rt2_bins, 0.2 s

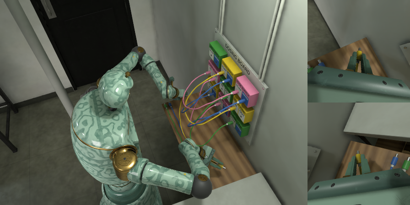R 522 -234 110, 68 -37 -64, -70 -59 -40, 14. L 524 298 112, 62 37 -69, 71 -63 31, 14. Camera 156 -826 1423, 9 65 -76, 96 -27 -11

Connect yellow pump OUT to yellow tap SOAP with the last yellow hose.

0 117 126 159 135 131 158 255 111 112 152 125 131 100 254
